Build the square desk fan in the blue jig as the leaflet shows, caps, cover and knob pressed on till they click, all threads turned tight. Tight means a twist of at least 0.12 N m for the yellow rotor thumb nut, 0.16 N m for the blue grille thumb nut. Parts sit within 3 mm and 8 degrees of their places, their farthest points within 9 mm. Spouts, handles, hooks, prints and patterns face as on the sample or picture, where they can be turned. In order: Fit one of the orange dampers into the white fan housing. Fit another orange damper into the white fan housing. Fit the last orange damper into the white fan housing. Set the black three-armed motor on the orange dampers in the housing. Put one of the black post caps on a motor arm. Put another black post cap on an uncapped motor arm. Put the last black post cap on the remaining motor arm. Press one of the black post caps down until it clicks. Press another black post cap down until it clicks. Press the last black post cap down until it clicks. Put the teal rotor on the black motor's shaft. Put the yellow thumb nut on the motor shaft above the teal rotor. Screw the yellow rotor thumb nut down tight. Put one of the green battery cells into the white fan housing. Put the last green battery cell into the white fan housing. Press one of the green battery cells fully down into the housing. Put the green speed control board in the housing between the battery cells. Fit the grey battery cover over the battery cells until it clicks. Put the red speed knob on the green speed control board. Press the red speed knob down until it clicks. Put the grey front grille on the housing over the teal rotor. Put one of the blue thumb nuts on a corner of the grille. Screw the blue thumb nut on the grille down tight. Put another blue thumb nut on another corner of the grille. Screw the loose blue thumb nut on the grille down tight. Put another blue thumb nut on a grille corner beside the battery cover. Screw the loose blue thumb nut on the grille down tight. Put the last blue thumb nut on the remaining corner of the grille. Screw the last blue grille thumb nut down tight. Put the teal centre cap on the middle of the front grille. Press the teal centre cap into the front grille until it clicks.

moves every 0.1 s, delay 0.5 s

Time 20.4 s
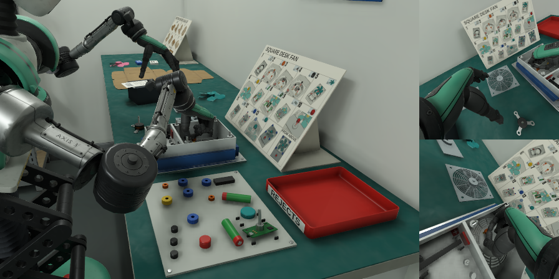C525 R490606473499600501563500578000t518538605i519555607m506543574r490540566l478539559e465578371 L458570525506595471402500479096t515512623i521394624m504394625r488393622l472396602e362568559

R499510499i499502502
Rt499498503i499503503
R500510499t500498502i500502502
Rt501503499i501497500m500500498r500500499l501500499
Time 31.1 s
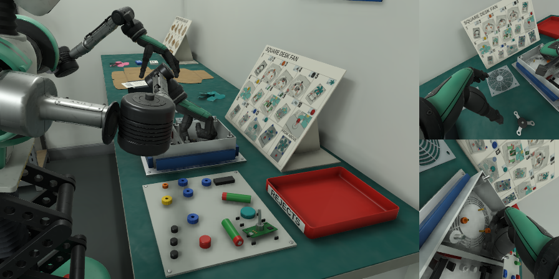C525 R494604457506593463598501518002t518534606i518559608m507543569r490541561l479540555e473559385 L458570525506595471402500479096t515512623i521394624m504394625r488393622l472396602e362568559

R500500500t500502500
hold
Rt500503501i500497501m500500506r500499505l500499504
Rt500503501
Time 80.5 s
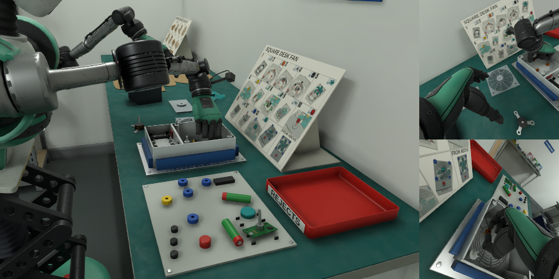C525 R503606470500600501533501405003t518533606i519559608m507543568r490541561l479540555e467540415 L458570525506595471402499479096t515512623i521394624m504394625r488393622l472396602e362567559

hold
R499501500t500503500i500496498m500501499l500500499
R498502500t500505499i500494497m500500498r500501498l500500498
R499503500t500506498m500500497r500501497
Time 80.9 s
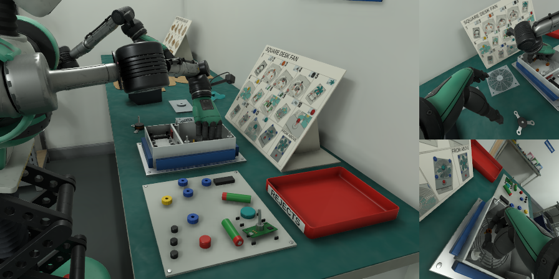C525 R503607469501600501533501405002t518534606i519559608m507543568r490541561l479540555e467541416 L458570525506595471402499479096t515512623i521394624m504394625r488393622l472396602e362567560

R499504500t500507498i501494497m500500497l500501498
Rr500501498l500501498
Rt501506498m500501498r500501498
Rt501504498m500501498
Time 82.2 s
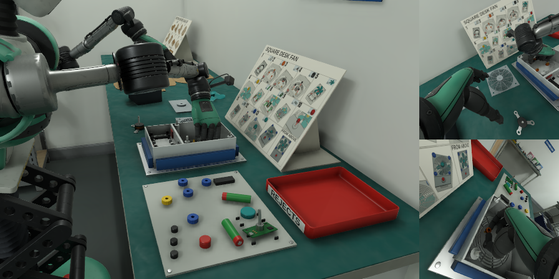C525 R503608469501600501533501405000t517536606i519557607m507545563r490543556l478541551e467541415 L458570525506595471402499479096t515512623i521394624m504394625r488393622l472396602e362567559

Ri499502500
Rt500499500
R500499500i500502500m500499505r500498503l500499501
R500496500t501499500i500502501m500498507r500499503l501498505
R500493501m500498508r500498506l500499504
R500491501m500500506l500499503
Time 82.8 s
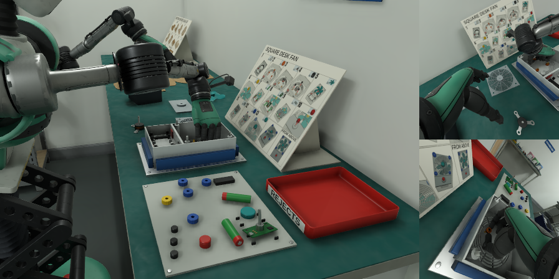C525 R503609469500600501533501405006t517532607i518560607m507545563r490543556l478541551e467541416 L458570525506595471402499479096t515512623i521394624m504394625r488393622l472396602e362568560

R500492500r500500502l500500502
R500495500m499501502r500500502
R500498500r500500502l501500502
Rm500500501
Rr500500502l500500502
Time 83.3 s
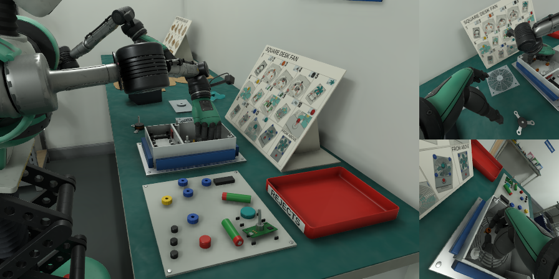C525 R503607470500600501533501405007t517531607i518562607m507543571r490541561l478540555e467540416 L458570525506595471402499479096t515512623i521394624m504394625r488393622l472396602e362567560

Rt500503499i500498500l500500502
Rt500505499i500495500
Rt500505500
hold
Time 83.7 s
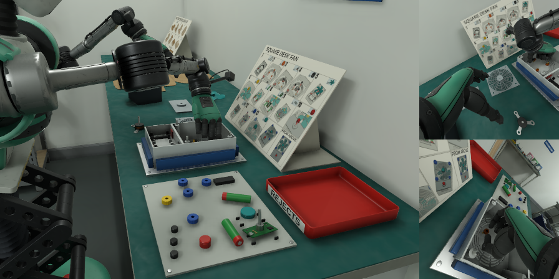C525 R503605470500600501533501405007t518531607i518563608m506543573r490541564l478539558e467540416 L458570525506595471402499479096t515512623i521394624m504394625r488393622l472396602e362567559

hold
Rt500499499i500498499
Rt500504497i501493497m500500498r500500498l501500498
Rt500499500i500500501m500500501r500499501l501500500
Rt501504498i501496498m500500499r500500499l500500499
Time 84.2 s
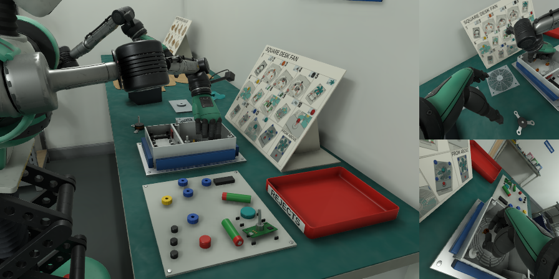C525 R503605470500600501533501405001t518535606i518558608m507543574r490541566l478539560e467540416 L458570525506595471402499479096t515512623i521394624m504394625r488393622l472396602e362567559

R499501500t500499502i499503502m500500501r500500501l500500501
R499503500
R499506500
R500510499i500502501
R501514500e500512500
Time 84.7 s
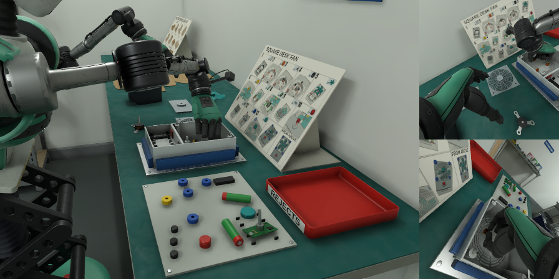C525 R503605470500600501533501405000t518537605i519555607m507543573r490540565l479539559e467540416 L458570525506595471402499479096t515512623i521394624m504394625r488393622l472396602e362567560

R501515500t500498501i500502501e500515500
R501513500i499502501e500514500
R501510500t500498501i499502501e500511500
Ri499503503
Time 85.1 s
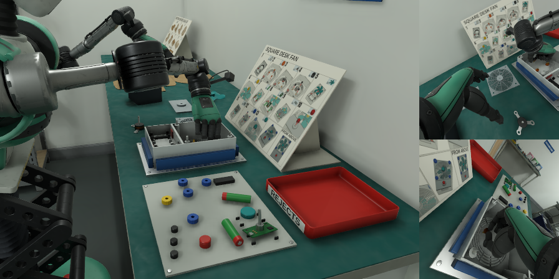C525 R503606470501600501533501405000t518538606i519556607m507543574r490540566l479539560e467541416 L458570525506595471402499479096t515512623i521394624m504394625r488393622l472396602e362567559

Rt501501500i500500501
Rt501506498i501495499m500500497r500500498l500500498
Rt502512495i502490496r500500497
Rt501510496i501491497r500500498l501500498
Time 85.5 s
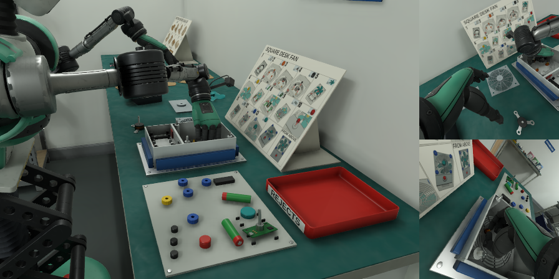C525 R503610470501600502533501405000t517537605i519556606m507543574r490540566l479539560e467544416 L458570525506595471402499479096t515512623i521394624m504394625r488393622l472396602e362567559

R501505500t500502499i500498499m500500501r500500501l500500501
R501502500t500498501i499502501m500500503r500500502
R500496500t500497501i500503501m500500502
R500489500t500496501i499503501m500500501l500500501
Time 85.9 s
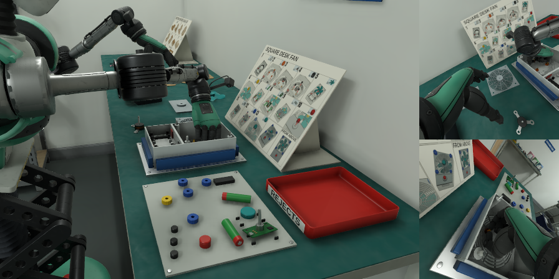C525 R503610470501600501532501405000t518539604i520555604m507543572r490540564l478539558e467546416 L458570525506595471402499479096t515512623i521394624m504394625r488393622l472396602e362567559

R500486500t500496500i499503500
R500488500t500493501i499506501m500500501
R500494500t500494502i499506502r500500501
Rt500495502i499505502
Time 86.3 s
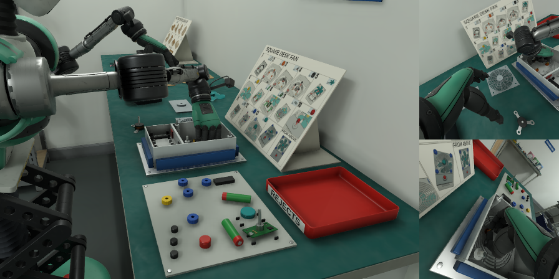C525 R503610470501600502533501405000t517538604i519556604m507543573r490540565l478539559e467545415 L458570525506595471402499479096t515512623i521394624m504394625r488393622l472396602e362567559

hold
hold
hold
Li499500500m500507500r500502500
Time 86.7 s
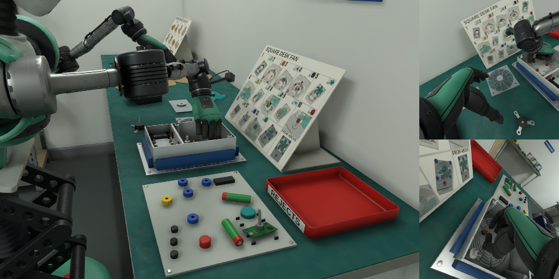C525 R503605470501600502533501406007t517531605i518563606m507543574r490540566l478539559e467543415 L458570525506595471402499479096t515512623i521394624m504394625r488393622l472396602e362567559

Li497500500m500533494r500520501l501508504
Li495500500m501555473r501552487l503537506
Li495500500m502550457r502562457l507561486
Lm502527461r502541447l506553460
Ll505526456
Lm500502493r501501488
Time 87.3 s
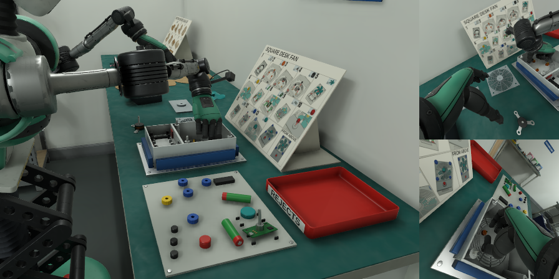C525 R503605470500600501533501406010t517529606i518565607m507543574r490540566l478539560e467543415 L458570525506595471402499479096t515512623i521394624m504395625r488394622l472396602e362567559

Lm500501495r500500498
Lr500500498
Lm500500497r500500498l500500498
Lr500500498
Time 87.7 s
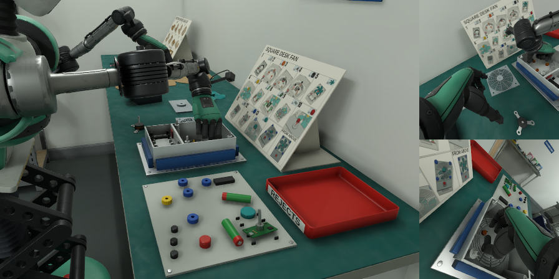C525 R503606470500600501533501406010t517529606i518565607m507543574r490540566l478539560e467543415 L458570525506595471402499479073t515512623i515395624m506455585r489459583l478457589e362567559

Lr500500498l500500498
R500498499 L499500499500499500500t500495502i500511502l500499498
R500495499 L498502498501496500500t500490502i500516502
R499490498 L497505496501490501500t500489501i500516501
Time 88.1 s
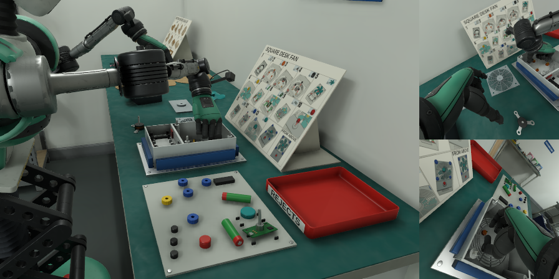C525 R503606470500600501533501406010t517529606i518565607m507543574r490540566l478539560e467543415 L458570525506595471402499479072t515512623i515395624m506457576r490460569l479462563e362567559

R499485496500498499500 L495508494502484502500t500488500i500511500
R499480490501493499500e506481482 L493511492503478503500t500490500i500511500
R498477481501487498500e508470469 L492513491504473504500t500489500i500510500
R497476470502482497500e510469452 L491514489504470504500t500489500i500504500
R497478460502476497500e510478436 L491515487503469505500t500490500i500503500
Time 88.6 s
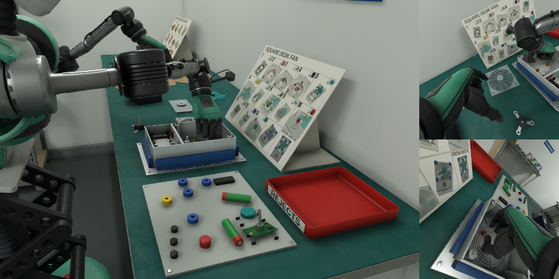C525 R503604470500600501533501406010t517529606i518565607m507543574r490540566l478539560e467542414 L458571525507596472403499475058t515505625i515408626m506456575r490460566l479461560e361567560

R497481458503474497500e506483432 L492514488503471504500t500496500i501508499m500500499r500500499l500500499e534506497
R497485463503476497500 L493511490503475504500t500502500i500502500m501500500r500499500e531499498
R496489468502480498500 L493509492503479503500t500501500m501500500r500499500e527493498
R496490471502481498500 L495509492503482503500t500498499m500500501r500500501l501500500e523479502
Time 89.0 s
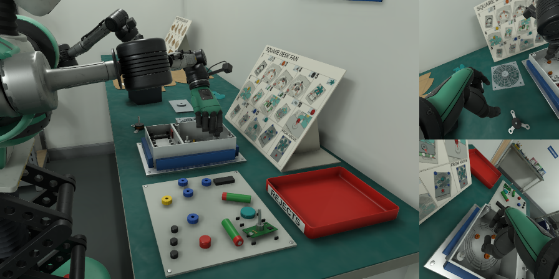C525 R503598466502600502541501409010t517529606i518565607m507543574r490540566l478539560e470536408 L456575523510597477414497450040t515493625i515420626m506456575r490460566l479461560e363565560

R497490472502482498500 L496509492503483503500t500497500m499500500e520461505
R498490472502483498500 L496509493502482503500i500499500e518452505
R499490472502483499500 L495509493502482503500e520452501
R499489467503480499500 L493511492502479504500e524451496
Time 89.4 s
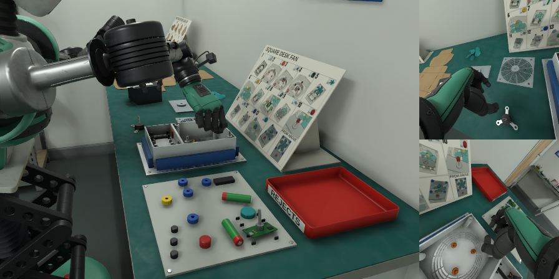C525 R502590450505600508569502428010t517529606i518565607m507543574r490540566l478539560e472528382 L452581518512598486440496420030t515486625i516426625m506457574r490460566l478461559e375567559

R498486460505475499500 L492512491502475505500e530453490
R497483454505472499500 L491513490502471505500e533457484
R498484452505470499500 L490515490501470505500e531471483
R499483452505469500500 L490513491500472505500e526479483
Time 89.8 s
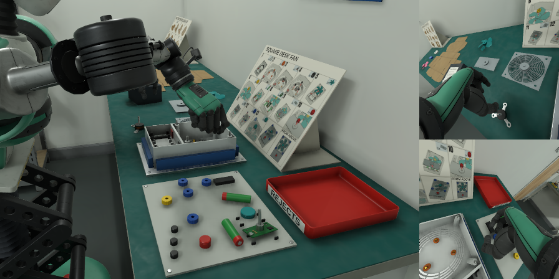C525 R500586437506599513587501450010t517529606i518565607m507543574r490540566l478539560e466526357 L450585516512599493466497406030t515484625i515423626m506457574r490460567l479461559e385550560

R499485452505469500500 L490514493499476505500e520483485
R499483455506472500500 L493509495500482503500e514485488
R499486461505475500500 L496506497500488502500e508489493
R499489470503480500500 L498503498499493501500e504492496
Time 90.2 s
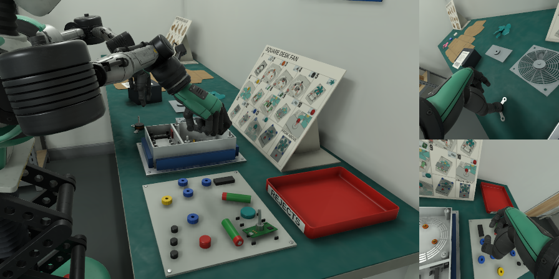C525 R499581424502598519598502479010t517529606i518565607m507543574r490540566l478539560e454531336 L447590513508600498496498400030t515484625i515423626m506457574r490460567l479461559e395536557

R500493480502486500500
R500496489501492501500
R500498495
hold
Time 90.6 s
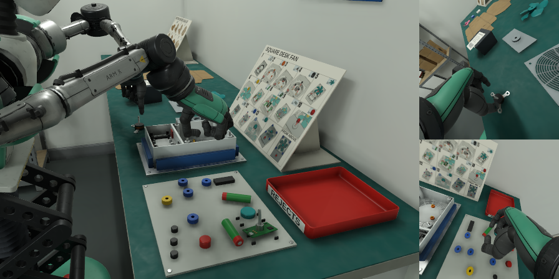C525 R498574406493596526598501521010t517529606i518565607m507543574r490540566l478539560e431543318 L443595510502600500531500405030t515484625i515423626m506457574r490460567l479461559e403528551

hold
hold
L498502499500501500500e501485493
L497506499e501469487
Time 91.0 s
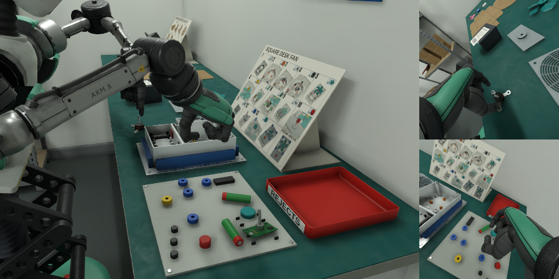C525 R498570397487595528591500541010t517529606i518565607m507543574r490540566l478539560e424548315 L443596509501600500537499407030t515484625i515423626m506457574r490460567l479461559e404526550

L496511500e503457477
L495516500500500501500e506455470
L496520500e510460465
L499521500e513467462
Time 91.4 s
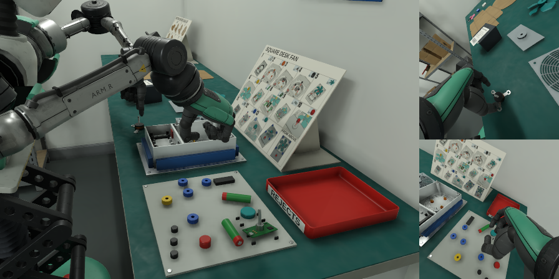C525 R498570396487595528591500542010t517529606i518565607m507543574r490540566l478539560e424548315 L443596509501600500537499407030t515484625i515423626m506457574r490460567l479461559e404526550

L500520501e513477466
L500516501e511485472
L500510500500500500500e508492481
L499506500e505496489
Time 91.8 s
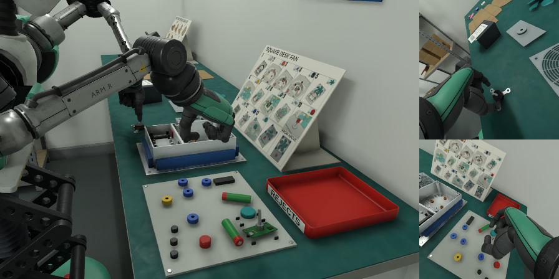C525 R498570396487595528591500542010t517529606i518565607m507543574r490540566l478539560e424547315 L441602509501600500536500407030t515484625i515423626m506457574r490460567l479461559e406507538

hold
hold
hold
Lt500495500i500505500
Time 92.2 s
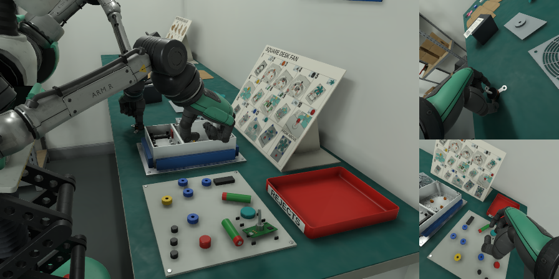C525 R498570396487595528591500542010t517529606i518565607m507543574r490540566l478539560e424547315 L441609510501600500536500407030t515484625i515423626m506457574r490460567l479461559e411500526

hold
Lt500495500i500505500
Lt500495500i500506500
Lt500495500
Lt500495500i500506500
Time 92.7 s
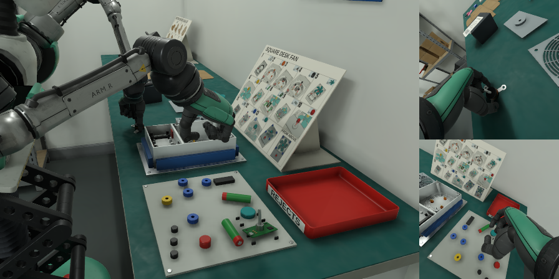C525 R498570396487595528591500542010t517529606i518565607m507543574r490540566l478539560e424547315 L441610510501600500536500407030t515484625i515423626m506457574r490460567l479461559e411500525

Lt500495500i500506500
Lt500498499i500503499
Lt500494498i500506498m500500499r500500498l500500499
Lt500490497i501510497m501500497r500500497l500500497
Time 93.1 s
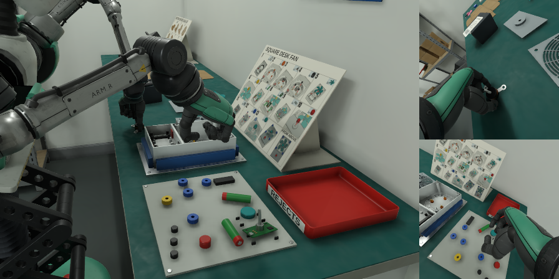C525 R498570396487595528591500542010t517529606i518565607m507543574r490540566l478539560e424547315 L441610510501600500536500407021t516478625i515428626m506457574r490460567l479461559e411500525

L500499500r500500497
L500497500t500492498i501507498m500500497r500500497l501500497e498501504
L500492500t501494499i501506499m500500497r500500497e495503509
L500487499m500500497r500500497l500500498e492504514
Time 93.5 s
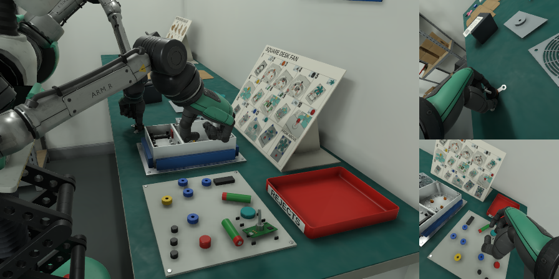C525 R498570396487595528591500542010t517529606i518565607m507543574r490540566l478539560e424547315 L441610510501600500536500407016t515475625i515432625m506457574r490460566l479461559e411500525

L504481497m500500497r500500497l500499498e491506516
L509475492t500494499m500500497r500499498e494509516
L519471485m500499498l500499499e501507506
R500500500 L529468477t500492498i501508498m500499498r500499499l500499499
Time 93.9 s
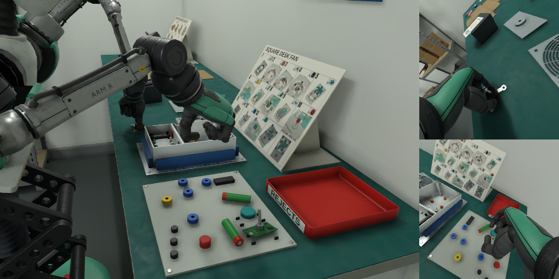C525 R498570396487595528591500542010t517529606i518565607m507543574r490540566l478539560e424547315 L441609510501600500536500407015t515475624i515432625m506456570r490460562l479461556e410500527

L538469470500501500500t501491498i501509498m500499498r500499498l500499498
L544468465500502500500t501489498i501511497m500499498
L547471463t501488498i501512497m500500498r499499498
L548475462t501487497i502513496l500500499
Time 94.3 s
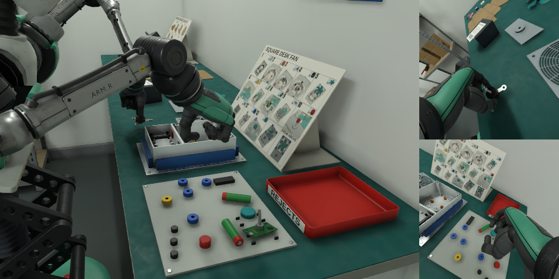C525 R498570396487595528591500542010t517529606i518565607m507543574r490540566l478539560e424547315 L445599506501600500536500407016t515475624i515432626m507456566r490459560l479459554e408503532

L549482461499502500500m500500499
L551490461i502513497r500499499e528514454
L550501462499502499500e529525457
L547513464e530541464
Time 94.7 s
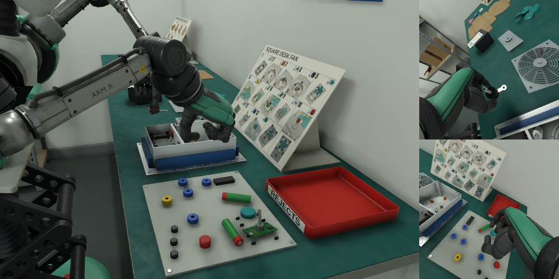C525 R498570396487595528591500542010t517529606i518565607m507543574r490540566l478539560e424548315 L460588495500600500535500406016t515474624i515433625m507455564r490459558l478458552e414502525

L539525471500501499500e528550472
L530533479500501499500e521549476
L520532487e514541484
L512525492e507531493
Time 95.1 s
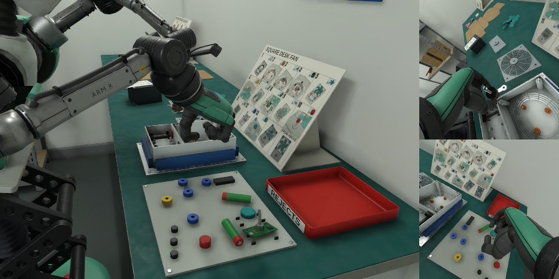C525 R498570396487595528591500542010t517529606i518565607m507543574r490540566l478539560e424547315 L483582478500600500533500406015t515474624i515433625m507455563r490457556l478458551e428509503

L505516497e504519498
L502507499e501508501
hold
hold
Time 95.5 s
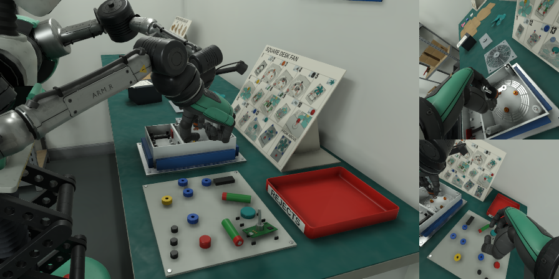C525 R498571396487595528591500542010t517529606i518565607m507543574r490540566l478539560e424547315 L495591468500600500532500405015t515474624i515433625m507455563r490457556l478458551e436524494

hold
hold
hold
hold
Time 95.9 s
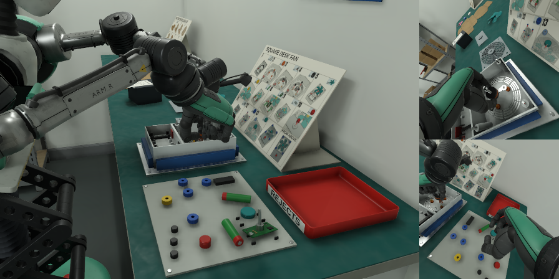C525 R498571396487595528591500542010t517529606i518565607m507543574r490540566l478539560e424548315 L497597467501600500531500405015t515474624i515433625m507455563r490457556l478458551e439533492

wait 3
L500501501
L499503502
L499505503e501509506
L499505504500499499500e501510508
L499505503e501508506
L500503502e500505504
hold
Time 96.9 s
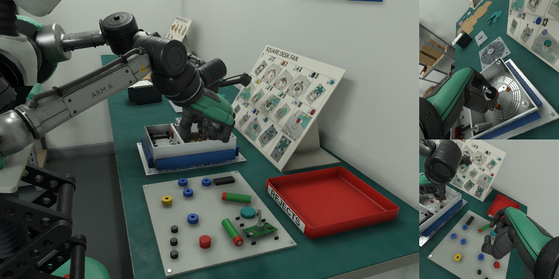C525 R498570396487595528591500542010t517529606i518565607m507543574r490540566l478539560e424547315 L497597467501600500531500405015t515474624i515433625m507455563r490457556l478458551e439533492

L500500501
hold
hold
hold
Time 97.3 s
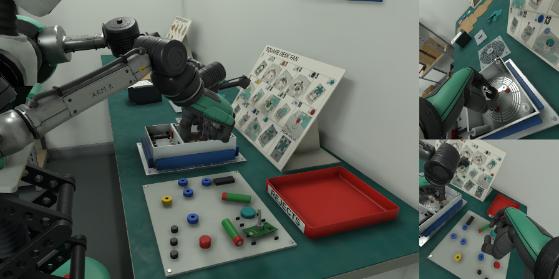C525 R498571396487595528591501542010t517529606i518565607m507543574r490540566l478539560e424548315 L497600468502600500532499405015t515474624i515433625m507455563r490457556l478458551e439537495

L499499499
L499500499501500499500e501505500
L498501498502499499500e500507500
L498503498502499499500e501508499
L499504499502500499500e501508499
L500506500e500509501
L499506500e500508501
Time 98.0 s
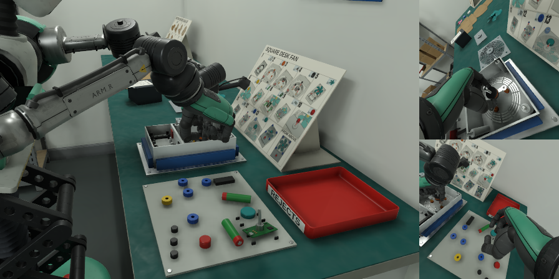C525 R498570396487595528591500542010t517529606i518565607m507543574r490540566l478539560e424548315 L497600469502600500532499405015t515474624i515433625m507455563r490457556l478458551e439537495

L499507500e500509501
L500507500e500509501
L500507500e500509501
L500505500e500508501
